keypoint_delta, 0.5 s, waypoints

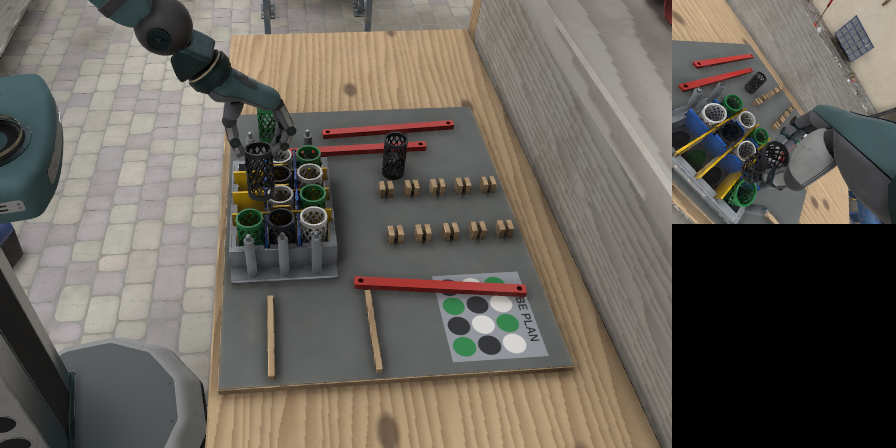R -110 620 776, 1 99 -13, 98 2 21, 39, tips 15 17 124, 24 72 125, 7 72 125. Base. Camera 843, 1 71 70, 100 -2 0

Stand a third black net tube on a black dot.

R474524520515500500485500500t501508499i499496499m500496499 B500500500
